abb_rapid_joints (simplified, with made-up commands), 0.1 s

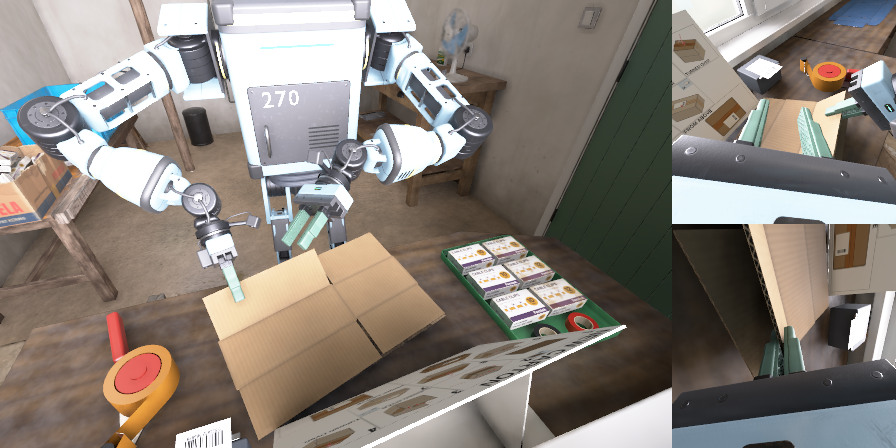R joints 80 53 -108 115 13 -46 -9, 476 -203 88, 66 23 -72, 68 22 70, 3. L joints 71 25 -86 110 5 -45 44, 485 -71 217, 66 -64 -39, -75 -58 -32, 37. Torso joints 503. Base. Camera 944 -89 586, -79 16 -59, 22 98 -2
T_ROB_R: MoveAbsJ [80.3,52.8,-107.8,115.2,12.7,-46.4,-8.8], v10, fine, tool0;
T_ROB_R: g_MoveTo 3.0;
T_ROB_L: MoveAbsJ [70.9,25.0,-86.2,110.2,5.3,-45.2,43.7], v10, fine, tool0;
T_ROB_L: g_MoveTo 36.6;
Set_torso [502.8];
Set_base [0.0,0.0,0.0];

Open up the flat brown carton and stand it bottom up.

T_ROB_R: MoveAbsJ [88.4,50.7,-110.1,114.3,29.7,-48.4,-16.5], v400, fine, tool0;
T_ROB_R: g_MoveTo 0.3;
T_ROB_L: MoveAbsJ [68.2,21.5,-90.9,116.5,-8.1,-57.5,40.1], v400, fine, tool0;
T_ROB_L: g_MoveTo 29.8;
Set_base [0.1,0.0,0.0];
